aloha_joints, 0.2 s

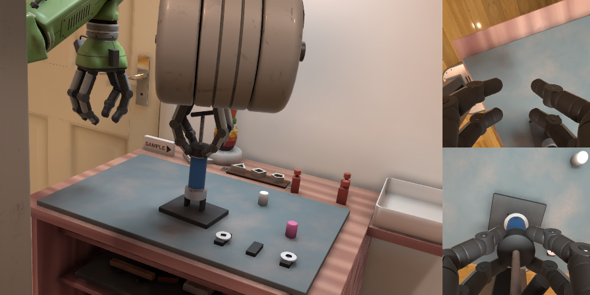R joints -27 -20 89 36 47 -130 156, 452 -5 150, 1 0 -100, 14 -99 0, 19, tips 19 -18 146, 18 17 146, -18 17 146, -18 -17 146. L joints 2 -33 83 65 65 -154 -137, 432 211 173, 0 0 -100, 94 -34 0, 30, tips 19 23 146, 18 -23 147, -18 -23 146, -18 23 147. Torso joints 813. Base. Camera -316 -377 429, 87 37 -31, 42 -90 10
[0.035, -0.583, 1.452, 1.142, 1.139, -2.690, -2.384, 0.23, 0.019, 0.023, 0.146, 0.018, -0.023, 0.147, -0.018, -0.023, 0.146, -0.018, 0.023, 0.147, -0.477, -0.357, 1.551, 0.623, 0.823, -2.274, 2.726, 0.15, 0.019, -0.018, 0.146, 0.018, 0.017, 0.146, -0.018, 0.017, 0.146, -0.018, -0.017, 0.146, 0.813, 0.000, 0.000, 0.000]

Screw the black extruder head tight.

[0.035, -0.582, 1.453, 1.141, 1.140, -2.691, -2.384, 0.24, 0.019, 0.024, 0.147, 0.018, -0.023, 0.147, -0.018, -0.022, 0.146, -0.018, 0.022, 0.146, -0.475, -0.352, 1.545, 0.619, 0.832, -2.281, 2.696, 0.04, 0.019, -0.017, 0.146, 0.018, 0.015, 0.146, -0.018, 0.015, 0.145, -0.018, -0.016, 0.145, 0.812, 0.000, 0.000, 0.000]
